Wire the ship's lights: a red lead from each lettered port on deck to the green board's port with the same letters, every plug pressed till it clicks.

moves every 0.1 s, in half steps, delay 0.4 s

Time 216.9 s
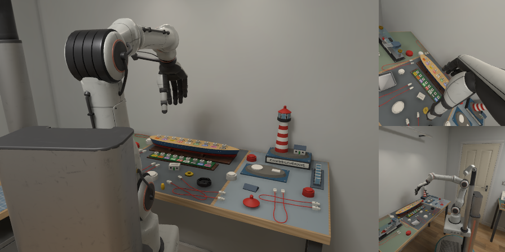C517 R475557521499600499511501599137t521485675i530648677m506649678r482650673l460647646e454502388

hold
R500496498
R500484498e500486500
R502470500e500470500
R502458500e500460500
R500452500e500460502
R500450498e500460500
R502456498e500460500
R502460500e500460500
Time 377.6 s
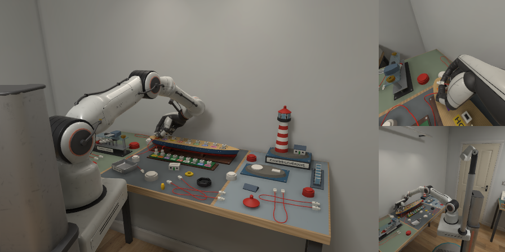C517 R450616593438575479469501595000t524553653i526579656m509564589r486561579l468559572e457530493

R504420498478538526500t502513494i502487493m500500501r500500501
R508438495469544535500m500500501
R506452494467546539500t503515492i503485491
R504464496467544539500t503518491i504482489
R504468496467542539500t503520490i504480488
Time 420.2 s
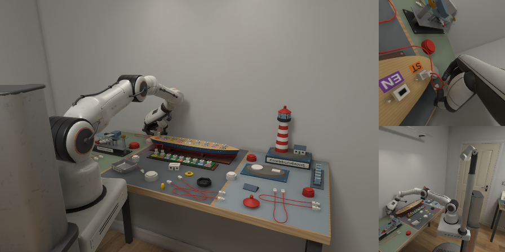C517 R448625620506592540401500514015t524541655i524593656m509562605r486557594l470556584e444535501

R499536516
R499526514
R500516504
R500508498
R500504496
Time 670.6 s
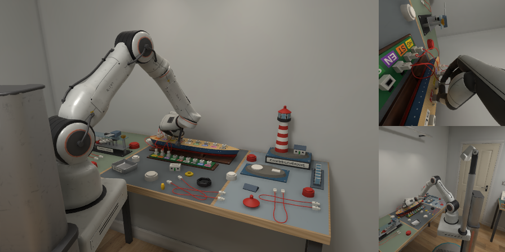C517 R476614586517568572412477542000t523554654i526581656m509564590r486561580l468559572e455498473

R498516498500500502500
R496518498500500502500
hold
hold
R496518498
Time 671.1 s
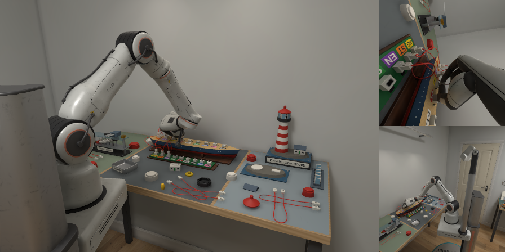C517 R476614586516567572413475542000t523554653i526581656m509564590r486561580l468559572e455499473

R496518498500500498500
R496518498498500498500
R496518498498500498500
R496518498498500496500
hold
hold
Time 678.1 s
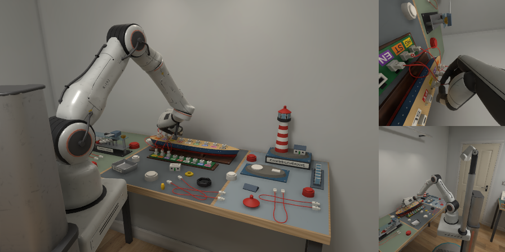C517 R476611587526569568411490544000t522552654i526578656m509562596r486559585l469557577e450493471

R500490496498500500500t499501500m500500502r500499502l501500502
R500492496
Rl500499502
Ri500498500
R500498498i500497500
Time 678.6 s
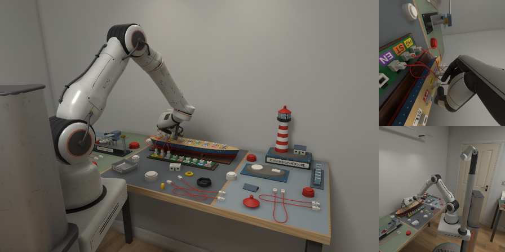C517 R476611587526569568411490544008t525546655i525588657m509563604r486558592l469556582e450493471

hold
hold
hold
R500478494502500498500i500499499
R497456492504500498500t501504498i501495498m500500499r500500498l501500498
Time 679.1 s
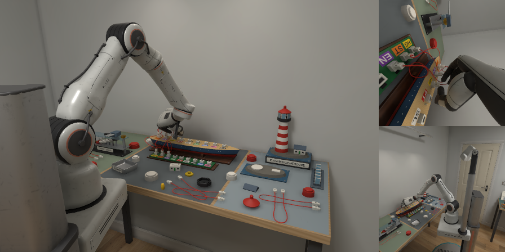C517 R476610586526570567411490544007t524547655i525587657m509562605r486557594l469555585e449493470

R493432488508500495500t500502500i500498500m500500501r499500500l501500500
R491418487510500493500t501504498i501495498m500500499r500500499l501500499
R487398485510500493500t500499501i500501501m500500501r500500501l500500501
R485388485512500493500
R481384483513498493500t499498501
R477386482513496493500
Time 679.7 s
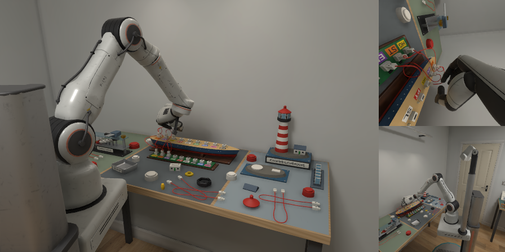C517 R475602585527567569411491544003t525549654i526584656m509562604r486557593l470555584e446488466

R473386482513494493500
R469388482512490495500
R460394481510486495500
R450394482510482497500
R438402481504476500500
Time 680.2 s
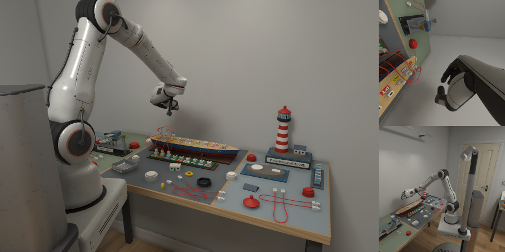C517 R471571581531556577410492542004t524549654i526585657m509562605r486557594l470555585e435476449

R426412480498470500500
R414428479492464499500
R404442477484460497500
R398466476474456496500
R396490476467454493500
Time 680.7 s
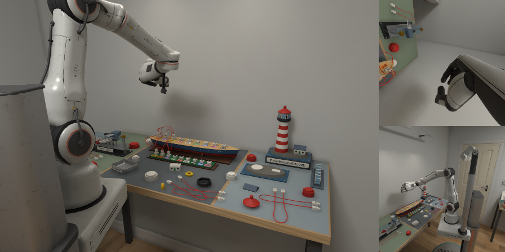C517 R458542577521548585404493528004t524548654i526585657m509562605r486557594l470555585e425470435

R396516480461452487500
R396536482455454483500
R403554485454458481500
R409568485456462479500
R415578487456466477500
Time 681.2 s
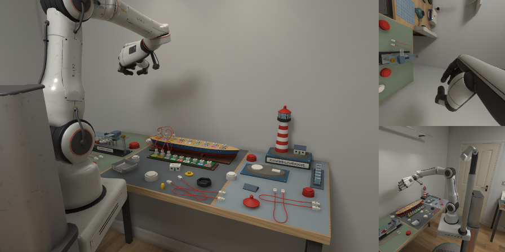C517 R430530571493563577400498492004t524548654i526585657m509562605r486557594l470555585e423470435

R423586488460468475500
R429590489464470475500
R435592489468474476500
R443594488470478476500
R447600490472480476500
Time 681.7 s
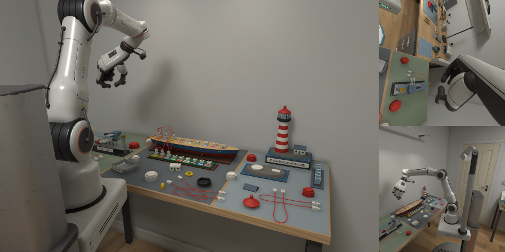C517 R404546565485590540411505455004t524548654i526585657m509562605r486557594l470555585e422476457

R449604492476482478500
R455606491478484480500
R461610491481484481500
R465612493483486485500
R471616494485490489500
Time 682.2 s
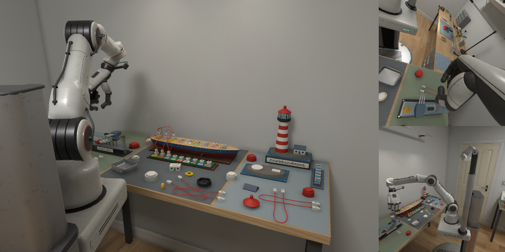C517 R387573561502600508427507432004t524548654i526585657m509562605r486557594l470555585e412491480

R478614496487492491500
R486600497490496495500
R494582498494498498500
R498562498
R498542498500500502500
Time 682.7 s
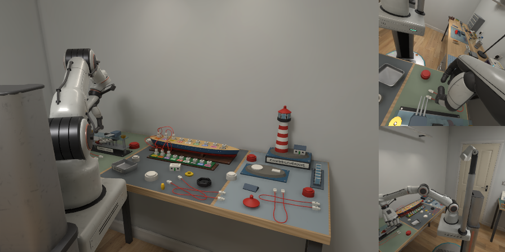C517 R377604558519598489438504422004t524548654i526585657m509562605r486557594l470555585e401513496

R500518500
R502506500500500500500
hold
hold
R502496498
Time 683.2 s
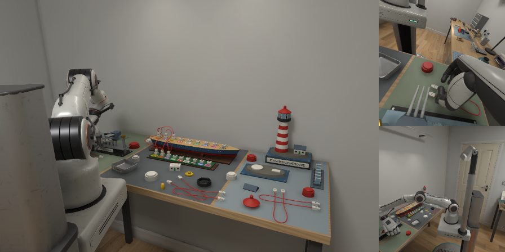C517 R375626557522596483440500420004t524548654i526585657m509562605r486557594l470555585e397530502

hold
hold
R504498498
hold
hold
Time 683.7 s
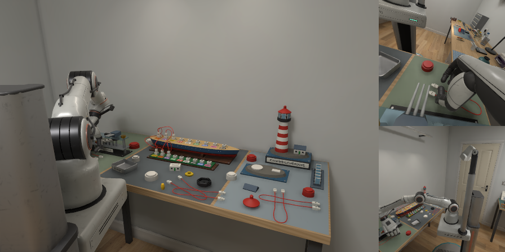C517 R375627557522596483440500420004t524548654i526585657m509562605r486557594l470555585e397531503

hold
R498512500
R496526502500500502500
R496528502
R498520502
R502512498
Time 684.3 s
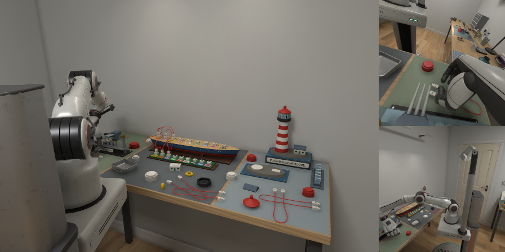C517 R375627557522596483440500420004t524548654i526585657m509562605r486557594l470555585e397531503

R509506491
R515500489
R519500486
R517502487
R513502489
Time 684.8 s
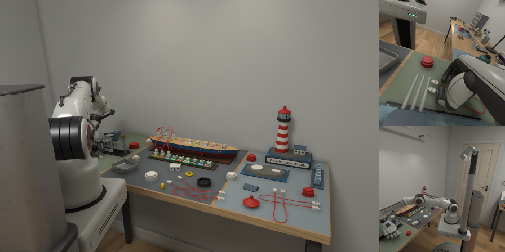C517 R374633558522596483440499420004t524548654i526585657m509562605r486557594l470555585e397536504

hold
R506502496i499501500
Rt501499501
hold
Rt501499502
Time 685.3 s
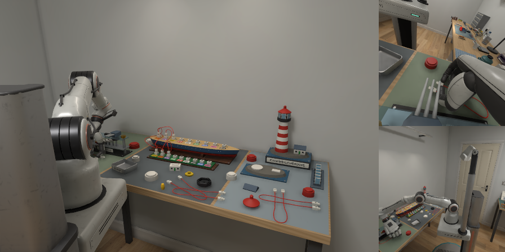C517 R378633556522596483440499420003t524549654i526584656m509562605r486557594l470555585e398531503

Ri499501501
hold
hold
Rt500498502
hold
hold
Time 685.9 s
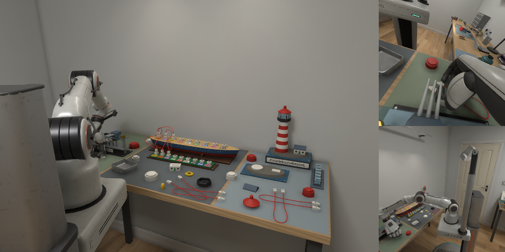C517 R378633555522596483440500420003t525549654i525585656m509562605r486557594l470555585e399531503

Rt500502501i500497501
Rt500504500i501495500
R502502498
Rt500499500i500499500
Rt500501499i500498499m500500499r500500499l501500499
Rt500503498i500495498m500500496r500500496l501501497
Rt500505498i501494497m500499495l501501496
Rm500500495r500500496l501501496
Ri501495498m500500495r500500496l501501496
Rm500500496r500500496
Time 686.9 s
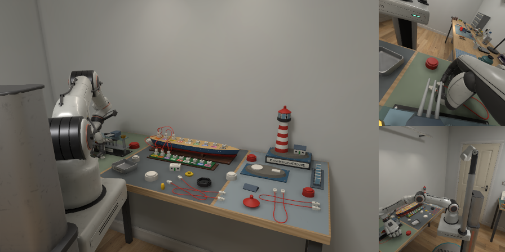C517 R378633555522596483440499420000t525551654i526581656m509562605r486557594l470555584e399531503

Rm500500496r500501496l500501497
R502498496m500500496r500501496l500501497
R502490496t500505499m500500496r500501496l500501497
R502478498t500504499i500496498m500500496r499501496l500501497
R502462500t500502499i500498499m500501497r499502498
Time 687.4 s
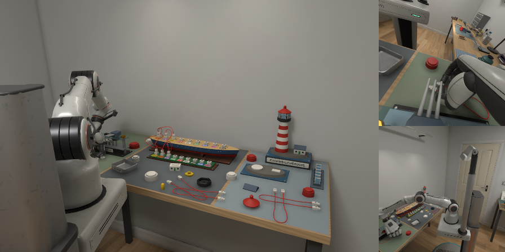C517 R378634555522596483440499420000t525552654i526580656m509562597r486557587l470557578e399531503

R502460498t500502499m500501500r499502500l501500500
R502474498m500501503r500501502l501499502
hold
hold
Rm500500502r500500501l500500501
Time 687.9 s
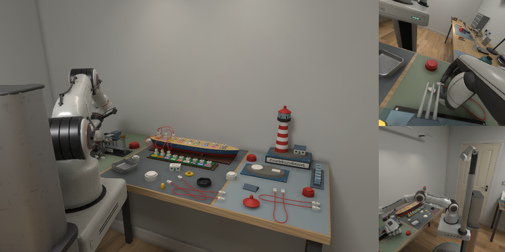C517 R378629555522596483440499420000t524552654i526580656m509562591r486559581l469559573e399528502

hold
hold
hold
R502500498
hold
hold
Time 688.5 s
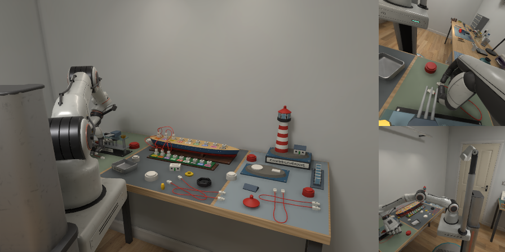C517 R378626555522596483440499420000t524552654i526581656m509563595r486559584l469558576e399527502

hold
R499470492
R497442488504498502500
R497416484508494503500
R497402482510490503500
R494386478516484505500
R494376474521474506500t501503499i501497499m500500499r500500499
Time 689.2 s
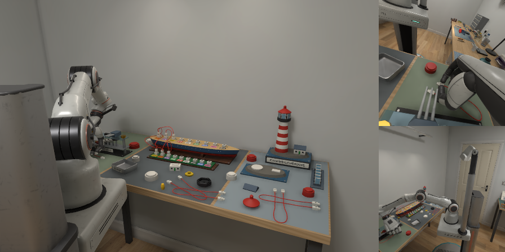C517 R378625555522596483440499420000t524552654i526581656m509563595r486559584l469558576e399525501

R498374474525464506500t501504498i501496498m500500498r500501498l501500499
R502374478527458506500t501505498i501495498m500500497r499501497l500501498
R506378479529454506500m500501496r499501497l500501497
R511376483533452506500t500506498
R513378485532450504500r500501498
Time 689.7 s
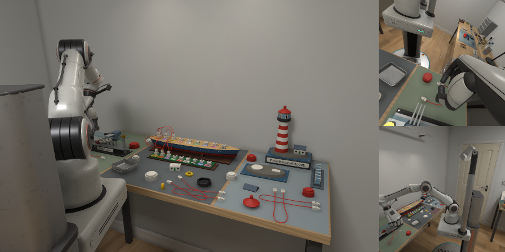C517 R376597551519598500451509413000t524552654i526581656m509563595r486559584l469558576e399500486

R517382489532448500500i501494497
R517380489534448497500m500500499
R523380488534450495500
R543386487532458494500
R563396483527466492500
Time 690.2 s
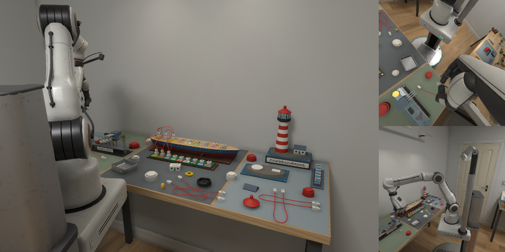C517 R377563549505593535491536407000t524552654i526580657m510564590r485560580l469559573e402478459

R585412479523478490500
R600432476519492490500
R610454471512506493500
R616470467508516495500
R615488461504524496500
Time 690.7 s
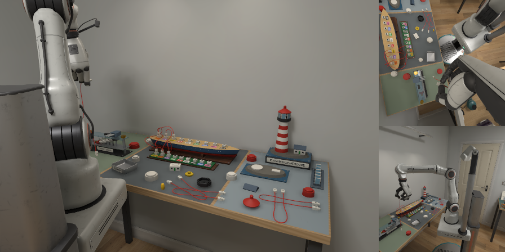C517 R385532547487579560531561427000t524552654i526580657m510564589r486561580l469559573e410469433

R615498457500528498500
R617502457498530498500
R615504457498532498500
R605504460498532498500
R594502465498528498500
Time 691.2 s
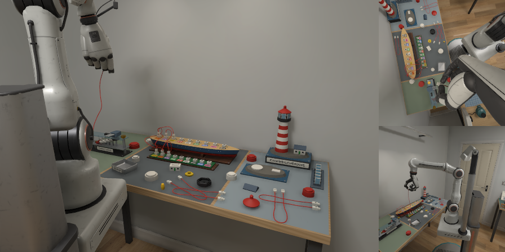C517 R415520539494572570531567433000t524552654i526580657m510564589r486561580l469559573e415468414

R580502472498524498500
R568502475500522498500
R551502480500518498500
R535502487498514500500
R520502494
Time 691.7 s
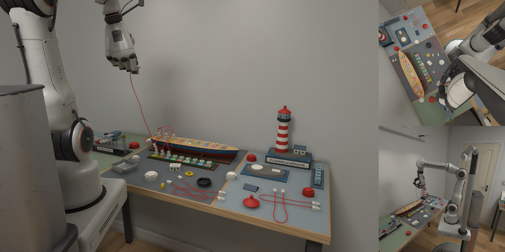C517 R446520528512572568513567427000t524552654i526580657m510564589r486561580l469559573e413469407

Rt501503499i501496498
hold
Rt501502499i500497498m500499502r500500501l501500501
Rm500499504r500499503l501499502
Rm500499504r500499503l501499503
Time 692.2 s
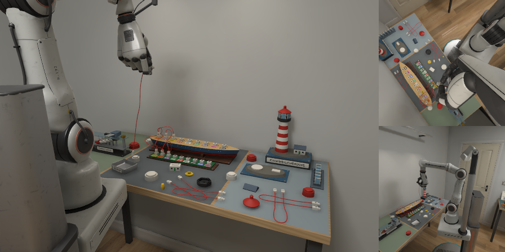C517 R459521523521573566503567425000t524552654i526580657m510564589r486561580l469559573e411469408

Rm500500503r500499502
R500500500
hold
hold
hold
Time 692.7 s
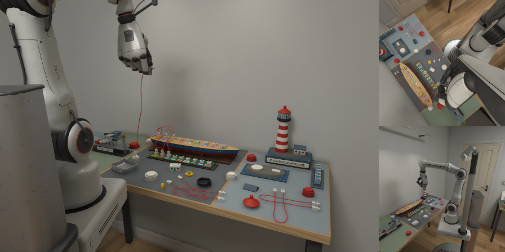C517 R459521523521573565503566425000t525552654i526580656m510563592r486560582l469558575e411469408

hold
hold
hold
hold
hold
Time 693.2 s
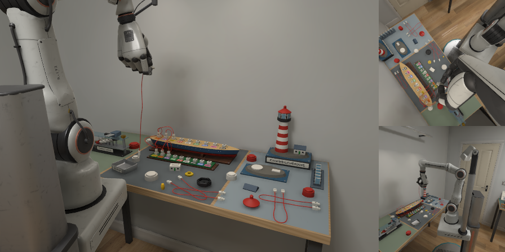C517 R459521523521573565503566425000t525552654i526580656m510563594r486559583l469558576e411469408

hold
hold
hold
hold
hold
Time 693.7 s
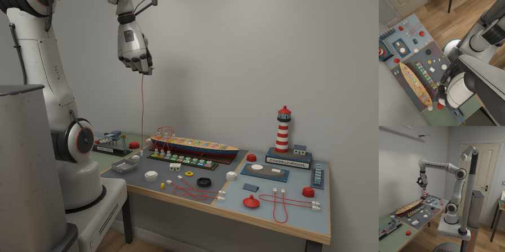C517 R459521523521573565503566425000t525552654i526580656m510563594r486559583l469558576e411469408

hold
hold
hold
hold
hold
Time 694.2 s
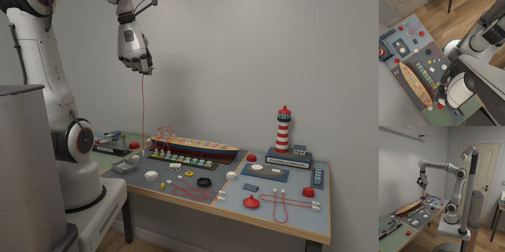C517 R459521523521573565503567425000t525552654i526580656m510563594r486559583l469558576e411469408

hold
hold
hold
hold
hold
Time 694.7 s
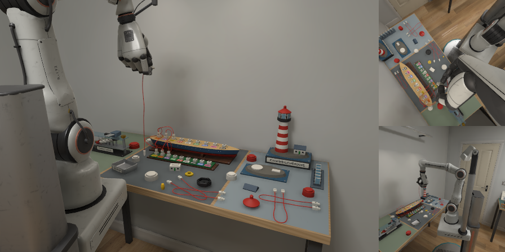C517 R459521523521573565503567425000t525552654i526580656m510563594r486559583l469558576e411469408

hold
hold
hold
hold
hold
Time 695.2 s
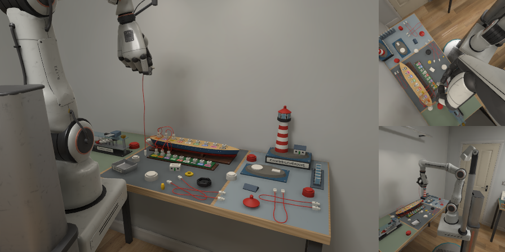C517 R459521523521573565503567425000t525552654i526580656m510563594r486559583l469558576e411469408

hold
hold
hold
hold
R502506504500490500500
R505512508500478498500
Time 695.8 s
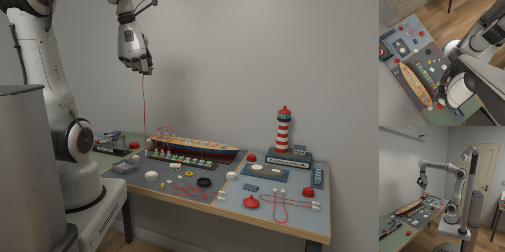C517 R459521523521573565503567425000t525552654i526580656m510563594r486559583l469558576e411469408

R505520510500468498500
R503524510500462500500t500503499r500500501
R501526510500466500500t500504499i501496499m500500499r500501500
R501530508500474500500t500505498i501495498m500500498r500501498l500500498
R500542504m500501497r499501497l500501498
R502556500t500506498i501494497m500501497r499501497l500501498
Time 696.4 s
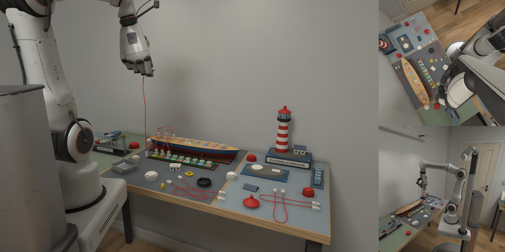C517 R459524525512573568515566427000t525552654i526580656m510563594r486559583l469558576e411469408

R506554502502500500500l500501498
R512546505r500501498
R525544514m500500499
R536546523
R541554531t501505498
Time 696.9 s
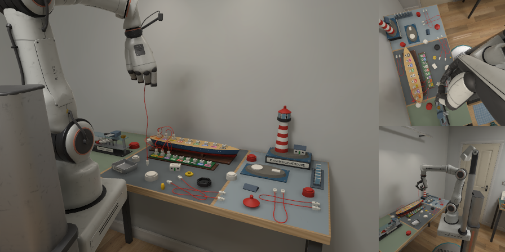C517 R458535527498573569528567431000t524552654i526580657m510564591r485560581l469559574e410469407

R537560535498502500500
R527556540498506502500
R518546545498514506500
R512542547499530514500
R510544547502546520500
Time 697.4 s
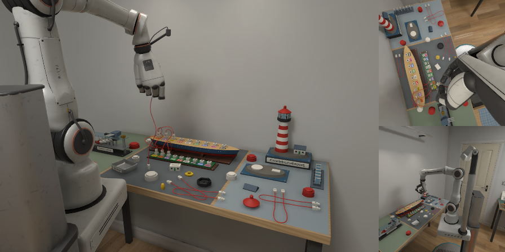C517 R465548532497572569528567431000t524552655i526580657m510564589r486561579l468559572e413468415

R507538542506554522500
R507530534506554522500
R504524528506552522500
R504524528506554524500
R504522528504554522500
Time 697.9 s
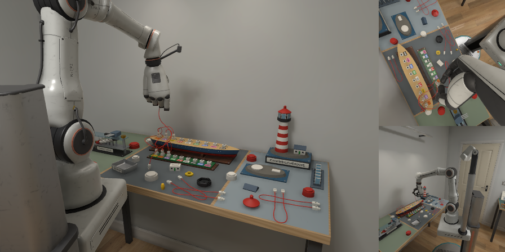C517 R471562544505573568506567426000t524552655i526580657m510564589r486561579l468559572e421469433

R504520526504554522500
R504520524504554522500
R506518524502552524500
R506518524502550524500
R506518522500552524500
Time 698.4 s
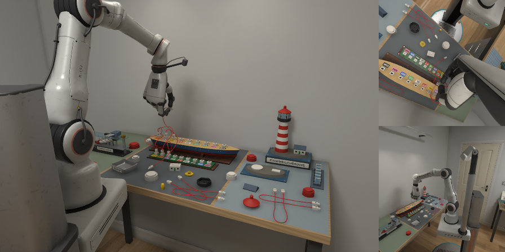C517 R474570553525574562455566440000t524552655i526580657m510564589r486561579l468559572e426472445

R506518522500552524500
R508518521500550522500
R508518519498552524500
R508518519498552526500
R508518519498550526500
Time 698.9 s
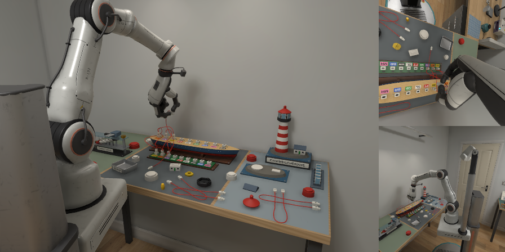C517 R476576559537581546419552474000t524552655i526580657m510564589r486561579l468559572e432477454

R510518519496550526500
R510518521494548527500
R510520521494548527500
R512522519494548527500
R512522519494548529500
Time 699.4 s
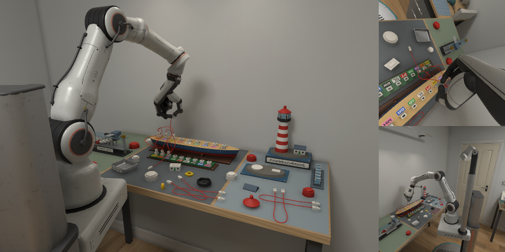C517 R478583565534591524406531518000t524552655i526580657m510564589r486561579l468559572e439482462

R512524521492550529500
R512524523492548529500
R512528523492546531500
R514532523491546533500
R514542523489546533500
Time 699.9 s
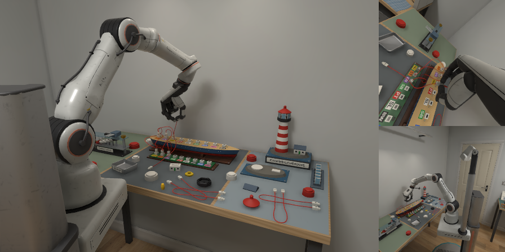C517 R480589570515599504420510559000t524552655i526580657m510564589r486561579l468559572e447490469

R514550521488542531500
R511558515490530525500
R505560508491518517500
R500550502495510508500
R500536500498504502500
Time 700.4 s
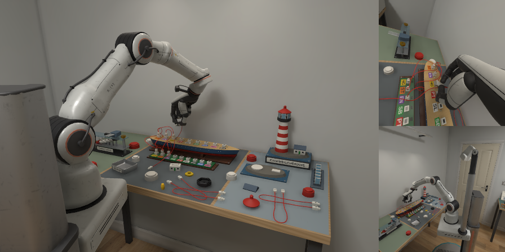C517 R482598576483598493453498588000t524552655i526580657m510564589r486561579l468559572e455501475

R500516498
Rt501504498i501496498
Rt500502499i500497499m499500501r500500501l501499501
Rm499499503r500499503l501499502
Rm500499504l501499503
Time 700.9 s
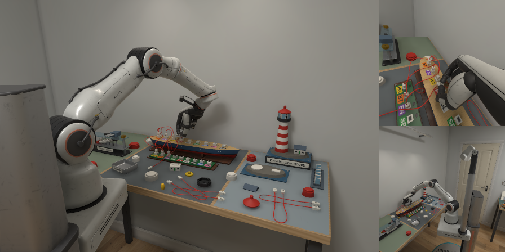C517 R483612579467594489469500595000t524552655i526580657m510564589r486561579l468559572e461511480

Rm500499504r500499503
hold
R496496496
Rm500500501l501499501
hold
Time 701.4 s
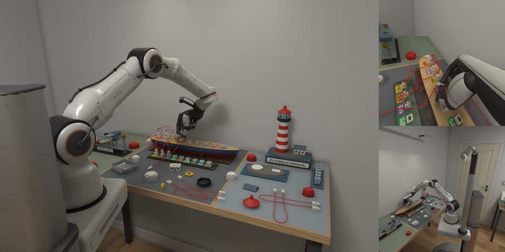C517 R483613578467594490469500595000t524552655i526580657m509563592r486560582l469558574e461511480

hold
R500508500497498508500
R500516500493498517500
R502518498i501496498
R500510498i501497498
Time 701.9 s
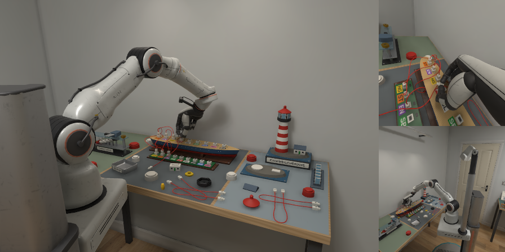C517 R482613578467594490469500595000t524552655i526580657m509562594r486559584l469557576e461511480

R498506498500500502500
R498508498
R500510498t500503499
R500512498i500496498m500500499l501501499
R500512498497500510500t500504499m500501498r500501498
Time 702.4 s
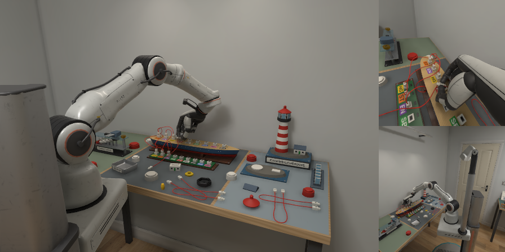C517 R482616578461591487468500595000t524552655i526580657m509562595r486559584l469557576e464518482

R500508498493500519500t500505498i501495498m500501497r500501497l500501498
R500506498492500523500t500506498m500501497r500501497l500501498
R500506498492500525500i501494498m500501497r499501497l500501498
R500506498490500525500
R500506496492500523500
